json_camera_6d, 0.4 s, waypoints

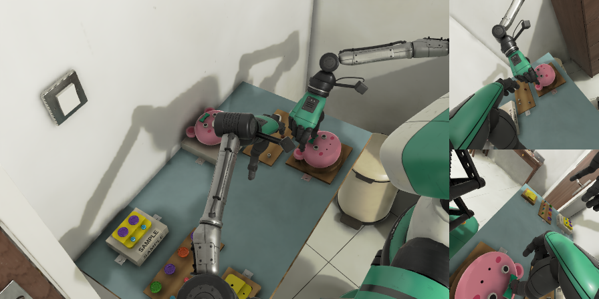R 230 -24 1238, 5 66 75, -58 63 -52, 30, tips 15 16 125, 15 78 125, 7 44 74, -10 40 66, -22 40 59. L 97 11 1048, 7 64 77, -48 70 -53, 96, tips 15 28 114, 21 -121 114, 4 -123 115, -13 -122 111, -28 -117 92. Base. Camera 1044, -7 -64 -77
{"right": {"position": [0.230, -0.024, 1.238], "rotation": [0.816, 0.404, -0.413, -0.575, 0.630, -0.522], "gripper": 0.030, "thumb": [0.015, 0.016, 0.125], "index": [0.015, 0.078, 0.125], "middle": [0.007, 0.044, 0.074], "ring": [-0.010, 0.040, 0.066], "little": [-0.022, 0.040, 0.059]}, "left": {"position": [0.097, 0.011, 1.048], "rotation": [0.873, 0.331, -0.358, -0.482, 0.696, -0.532], "gripper": 0.096, "thumb": [0.015, 0.028, 0.114], "index": [0.021, -0.121, 0.114], "middle": [0.004, -0.123, 0.115], "ring": [-0.013, -0.122, 0.111], "little": [-0.028, -0.117, 0.092]}, "base": [0.000, 0.000, 0.000]}

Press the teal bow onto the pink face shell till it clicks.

{"right": {"position": [0.234, -0.031, 1.236], "rotation": [0.817, 0.399, -0.415, -0.575, 0.617, -0.538], "gripper": 0.034, "thumb": [0.014, 0.013, 0.125], "index": [0.015, 0.078, 0.125], "middle": [0.007, 0.044, 0.074], "ring": [-0.010, 0.041, 0.065], "little": [-0.022, 0.040, 0.059]}, "left": {"position": [0.096, 0.010, 1.049], "rotation": [0.873, 0.330, -0.359, -0.482, 0.695, -0.533], "gripper": 0.096, "thumb": [0.015, 0.029, 0.113], "index": [0.021, -0.122, 0.114], "middle": [0.004, -0.123, 0.115], "ring": [-0.013, -0.122, 0.112], "little": [-0.028, -0.118, 0.091]}, "base": [0.000, 0.000, 0.000]}
